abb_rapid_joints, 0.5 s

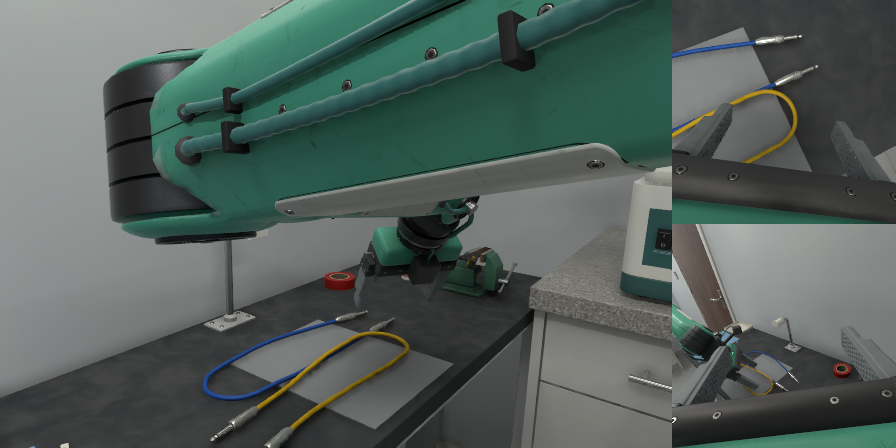R joints 78 122 -89 109 6 53 -100, 393 -574 1224, 77 63 -7, 64 -77 -1, 110. L joints 77 -7 -99 86 -132 64 64, 526 -261 940, 41 -35 -84, -65 -76 0, 100. Torso joints 709. Camera 226 400 1199, 51 -83 -21, -85 -52 1
T_ROB_R: MoveAbsJ [78.0,121.9,-89.0,109.0,6.2,52.5,-100.0], vmax, fine, tool0;
T_ROB_R: g_MoveTo 110.0;
T_ROB_L: MoveAbsJ [76.6,-7.1,-99.4,86.3,-132.5,64.5,63.7], vmax, fine, tool0;
T_ROB_L: g_MoveTo 99.7;
Set_torso [709.2];

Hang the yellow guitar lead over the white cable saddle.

T_ROB_L: MoveAbsJ [71.6,-11.3,-102.2,77.9,-136.2,60.2,63.1], vmax, fine, tool0;
T_ROB_L: g_MoveTo 28.5;
